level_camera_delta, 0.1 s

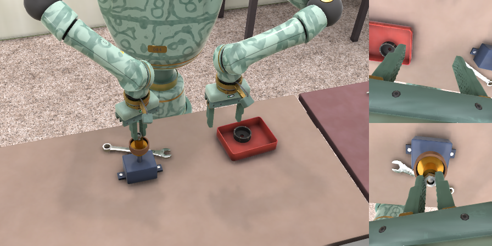R -97 1020 1004, 0 100 1, -82 0 -58, 16. L 142 975 1021, 0 100 0, -96 0 -29, 73. Base. Camera 1192, 2 70 72, 100 -3 0

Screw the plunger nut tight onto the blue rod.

R500504500500504500484 L500500500500500500500 B500500500
